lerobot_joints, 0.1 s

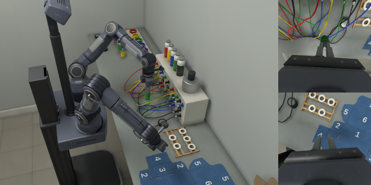R joints 53 13 7 105 18 42 -91, 391 -459 159, 41 22 -88, 47 -88 0, 23. L joints -13 50 38 83 -44 77 63, 450 -52 205, 0 0 -100, -1 -100 0, 10. Torso joints 586. Base. Camera 19 -1293 1301, 22 73 -65, 96 -29 0
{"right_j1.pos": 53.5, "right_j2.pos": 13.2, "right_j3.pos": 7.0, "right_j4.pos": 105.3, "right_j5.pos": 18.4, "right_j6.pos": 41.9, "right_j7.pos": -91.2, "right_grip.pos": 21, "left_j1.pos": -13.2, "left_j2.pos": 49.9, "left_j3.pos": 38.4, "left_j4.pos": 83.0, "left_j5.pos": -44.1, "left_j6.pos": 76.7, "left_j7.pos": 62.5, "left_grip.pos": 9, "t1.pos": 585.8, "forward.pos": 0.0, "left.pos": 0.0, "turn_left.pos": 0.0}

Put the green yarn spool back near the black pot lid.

{"right_j1.pos": 53.5, "right_j2.pos": 13.2, "right_j3.pos": 7.0, "right_j4.pos": 105.2, "right_j5.pos": 18.4, "right_j6.pos": 42.1, "right_j7.pos": -91.1, "right_grip.pos": 21, "left_j1.pos": -12.5, "left_j2.pos": 52.3, "left_j3.pos": 37.2, "left_j4.pos": 85.5, "left_j5.pos": -46.3, "left_j6.pos": 72.3, "left_j7.pos": 64.2, "left_grip.pos": 0, "t1.pos": 585.1, "forward.pos": -0.1, "left.pos": 0.0, "turn_left.pos": 0.0}
